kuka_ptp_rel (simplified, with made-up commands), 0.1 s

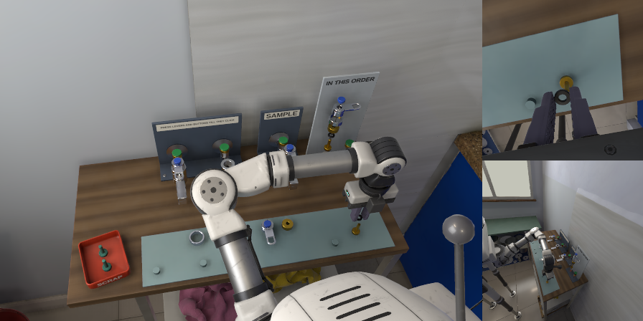R joints -12 111 76 112 65 94 86, 518 -322 77, -1 -1 -100, -16 -99 1, 18. Torso joints 622. Base. Camera 115 164 924, 60 -24 -76, -34 -94 3

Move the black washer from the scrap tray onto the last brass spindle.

PTP_REL {A1 0.00, A2 -0.01, A3 0.02, A4 0.07, A5 0.01, A6 -0.05, A7 -0.05}
GRIP(15.3)
